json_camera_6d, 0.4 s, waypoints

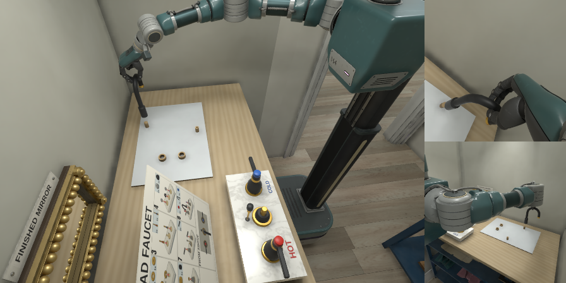R -316 -258 891, -2 51 86, -99 11 -9, 14, tips 15 33 124, 24 62 125, 7 62 125, -10 43 56, -22 42 51. Base. Camera 717, -2 -67 -74
{"arm": {"position": [-0.316, -0.258, 0.891], "rotation": [0.145, 0.855, -0.497, -0.989, 0.113, -0.094], "gripper": 0.014, "thumb": [0.015, 0.033, 0.124], "index": [0.024, 0.062, 0.125], "middle": [0.007, 0.062, 0.125], "ring": [-0.010, 0.043, 0.056], "little": [-0.022, 0.042, 0.051]}, "base": [0.000, 0.000, 0.000]}

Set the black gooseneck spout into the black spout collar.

{"arm": {"position": [-0.316, -0.266, 0.882], "rotation": [0.146, 0.855, -0.497, -0.989, 0.113, -0.094], "gripper": 0.000, "thumb": [0.017, 0.052, 0.117], "index": [0.022, 0.052, 0.122], "middle": [0.006, 0.052, 0.121], "ring": [-0.010, 0.043, 0.055], "little": [-0.021, 0.042, 0.051]}, "base": [0.000, 0.000, 0.000]}
